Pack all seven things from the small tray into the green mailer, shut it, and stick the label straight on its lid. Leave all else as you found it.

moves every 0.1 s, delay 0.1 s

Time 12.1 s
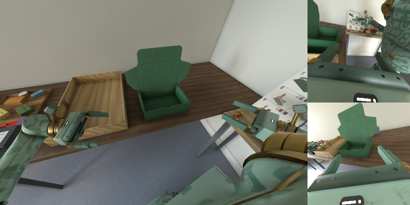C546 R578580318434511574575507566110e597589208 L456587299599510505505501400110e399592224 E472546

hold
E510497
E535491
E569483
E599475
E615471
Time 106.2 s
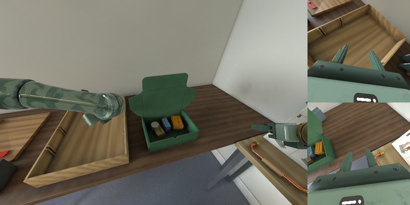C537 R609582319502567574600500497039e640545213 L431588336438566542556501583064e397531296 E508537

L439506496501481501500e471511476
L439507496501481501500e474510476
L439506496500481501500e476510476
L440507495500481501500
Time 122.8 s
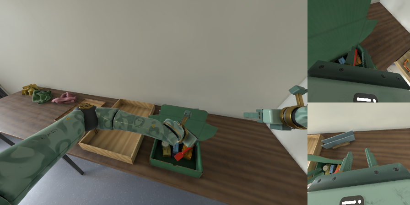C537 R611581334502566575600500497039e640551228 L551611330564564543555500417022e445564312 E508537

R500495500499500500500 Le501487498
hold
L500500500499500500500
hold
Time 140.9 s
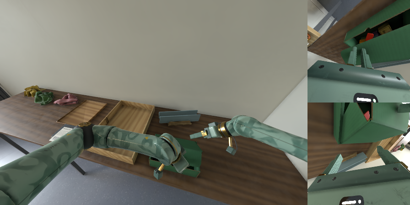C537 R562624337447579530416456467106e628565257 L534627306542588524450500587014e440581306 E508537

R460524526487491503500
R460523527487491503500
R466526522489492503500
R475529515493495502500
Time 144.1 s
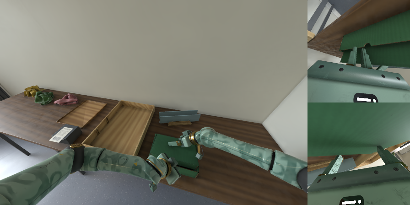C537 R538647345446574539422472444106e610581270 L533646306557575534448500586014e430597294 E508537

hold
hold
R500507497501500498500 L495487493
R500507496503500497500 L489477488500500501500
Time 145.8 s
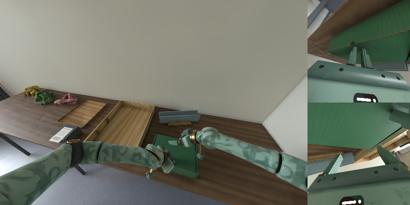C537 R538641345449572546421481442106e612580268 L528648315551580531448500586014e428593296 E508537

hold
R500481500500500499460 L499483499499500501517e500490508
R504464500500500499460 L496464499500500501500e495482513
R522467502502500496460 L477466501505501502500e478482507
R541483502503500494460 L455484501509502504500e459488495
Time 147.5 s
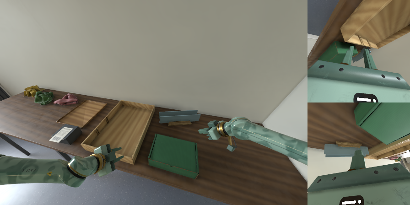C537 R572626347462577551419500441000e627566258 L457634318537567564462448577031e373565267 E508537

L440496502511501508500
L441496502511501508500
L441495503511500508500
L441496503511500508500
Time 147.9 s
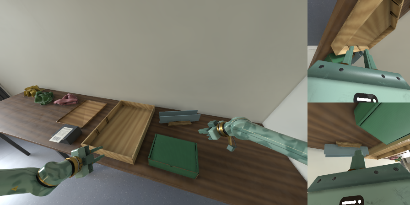C537 R572626347462577551419500441000e627566258 L432633319531560573470433568031e366552253 E508537

L441496503511500509500
L442495502511500509500
L442495502511500509500
L442495502510500509500
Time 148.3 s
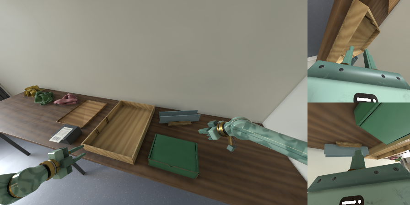C537 R572626347462577551419500441000e627566258 L408632320524552582479420557031e365544245 E508537

L441495502510500509500
L441495502510499509500
L441496502510499509500
L441495502509498510500
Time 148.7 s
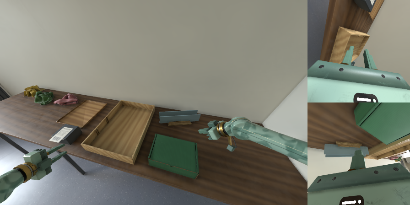C537 R572626347462577551419500441000e627566258 L383630321518542589490411544031e365541243 E508537

L441495502509498510500
L446495501509498509500
L466497501506499506500
L487499500
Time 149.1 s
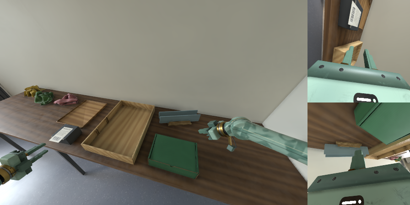C537 R572626347462577551419500441000e627566258 L359629322511533594502405533031e365544245 E508537

hold
hold
hold
hold
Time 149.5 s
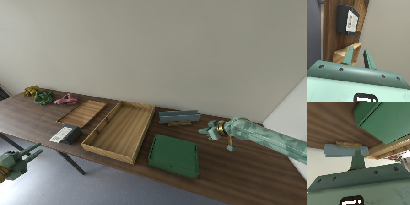C537 R572626347462577551419500441000e627566258 L355628322510531595503405531031e365544245 E508537

L500500501
hold
hold
L500500500
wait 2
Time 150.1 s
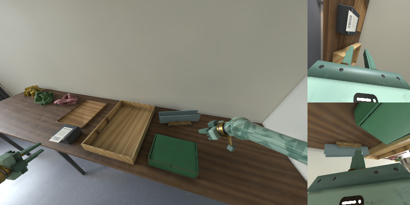C537 R572626347462577551419500441000e627566258 L355629322510531595503405531031e365545245 E508537

B499502499
B496508496
B493517492
B489525488
B486531484
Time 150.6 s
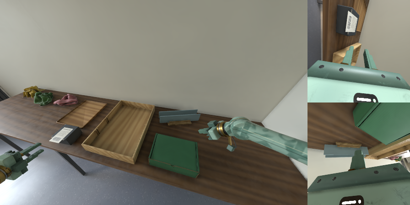C537 R572627347462577551419499441000e626566258 L355628322510531595504405531031e364545245 E508537

B484535482
B484537481
B484536482
B485533484
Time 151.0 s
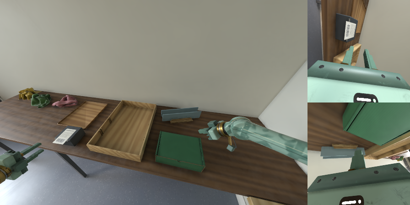C537 R572626347462577551419500441000e627566258 L355629322510531595503405531031e365545245 E508537

B488528487
B491520490
B495511494
hold
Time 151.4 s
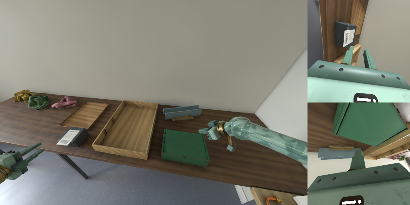C537 R572626347463577552419500441000e628566258 L356629322510531595503405531031e365545246 E508537

R502500500
hold
hold
hold
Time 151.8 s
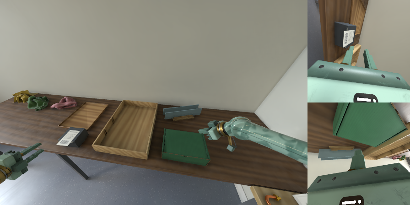C537 R572627347462577551419500441000e627566258 L355629322510531595503405531031e364545245 E508537

L503518509
L507535518
L509543524
L507538524
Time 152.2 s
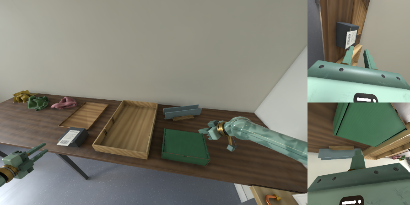C537 R572626347462577551419500441000e627566258 L357636326510531595503405531031e366552250 E508537

L506528523
L505518523
L503512523
L502509520
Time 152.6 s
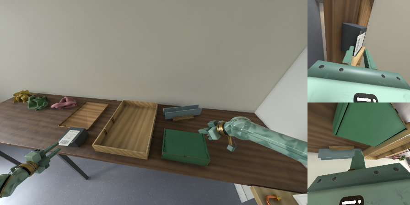C537 R572626347462577551419500441000e627566258 L359648335510531595503405530031e370565258 E508537

L501504512
hold
L500499500
hold
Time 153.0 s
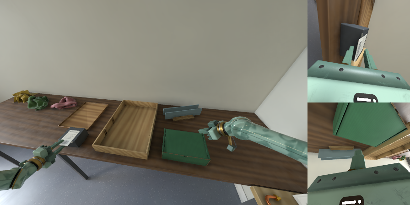C537 R572626347462577551419500441000e627566258 L360651341510531595503405531031e372569261 E508537

L500500500500500500469
hold
hold
hold
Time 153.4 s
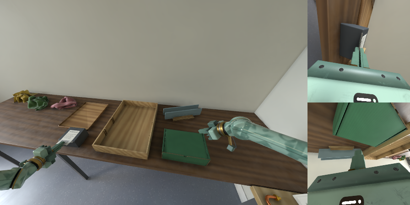C537 R572626347462577551419500441000e627566258 L360650342510530595503405530000e372569261 E508537

hold
hold
L500502498
L500494495
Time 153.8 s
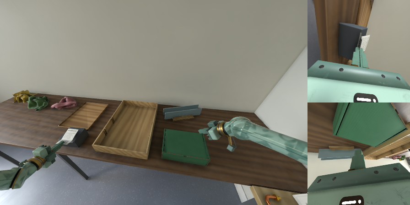C537 R572627347462577551419500441000e627566258 L360650342510529595503404529000e372569261 E508537

L499483492
L498474490
L498472485
L499469481
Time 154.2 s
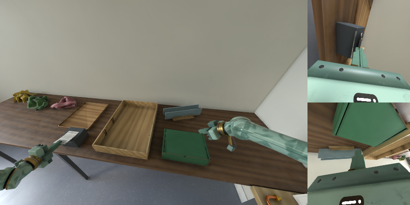C537 R572626347462577551419500441000e627566258 L360644339509531595503405531000e369562257 E508537

L500467478
L512469481
L528473485
L544482493
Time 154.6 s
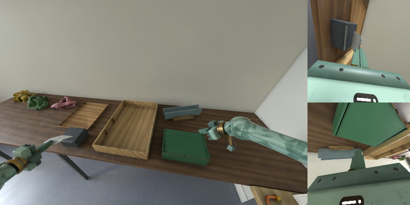C537 R572626347462577551419500441000e627566258 L361631331509531595503405531000e365548248 E508537

L553489500500501499500
L557493503
L558494503500501500500
L558495503
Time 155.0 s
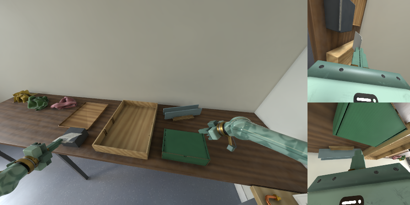C537 R572626347462577551419500441000e627566258 L381625330510531594503405531000e365544245 E508537

L559496503
L559498503500501500500
L558500503
L559500503500502500500
